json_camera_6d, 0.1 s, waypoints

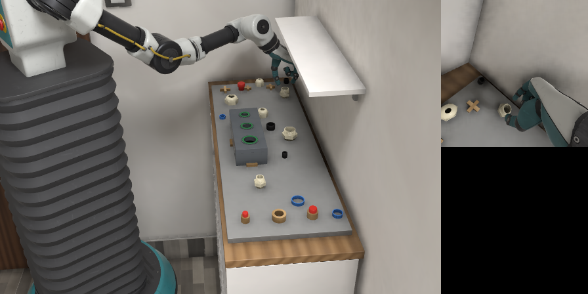R 213 -216 1660, 3 84 54, 98 -13 15, 21, tips 15 22 124, 15 72 125, 6 43 74, -10 40 66, -21 39 59. Base. Camera 796, -3 -84 -54
{"arm": {"position": [0.213, -0.216, 1.660], "rotation": [-0.199, -0.520, 0.830, 0.979, -0.135, 0.150], "gripper": 0.021, "thumb": [0.015, 0.022, 0.124], "index": [0.015, 0.072, 0.125], "middle": [0.006, 0.043, 0.074], "ring": [-0.010, 0.040, 0.066], "little": [-0.021, 0.039, 0.059]}, "base": [0.000, 0.000, 0.000]}

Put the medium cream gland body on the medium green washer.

{"arm": {"position": [0.213, -0.199, 1.671], "rotation": [-0.199, -0.521, 0.830, 0.979, -0.135, 0.150], "gripper": 0.021, "thumb": [0.015, 0.022, 0.124], "index": [0.015, 0.072, 0.125], "middle": [0.006, 0.044, 0.074], "ring": [-0.010, 0.040, 0.066], "little": [-0.021, 0.039, 0.059]}, "base": [0.000, 0.001, 0.001]}
